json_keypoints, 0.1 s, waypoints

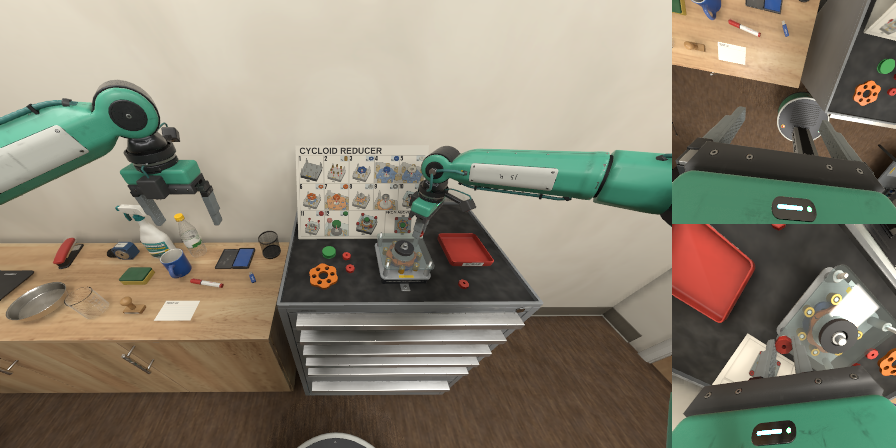R 625 -249 92, 0 1 -100, -74 67 1, 23. L 510 305 237, 0 0 -100, 0 -100 0, 110. Base. Camera 141 -1 531, 76 -1 -65, -1 -100 0
{"right": {"points": [624.7, -250.3, 212.2, 640.5, -264.0, 92.1, 608.7, -235.0, 92.3]}, "left": {"points": [510.5, 305.5, 356.8, 510.2, 240.4, 236.8, 510.2, 370.4, 236.7]}, "base": [0.0, 0.0, 0.000]}

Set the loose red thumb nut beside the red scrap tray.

{"right": {"points": [624.0, -251.2, 212.2, 640.0, -247.6, 92.2, 608.2, -251.3, 92.2]}, "left": {"points": [510.6, 305.7, 356.6, 510.4, 240.7, 236.7, 510.4, 370.7, 236.6]}, "base": [0.4, 0.3, 0.000]}
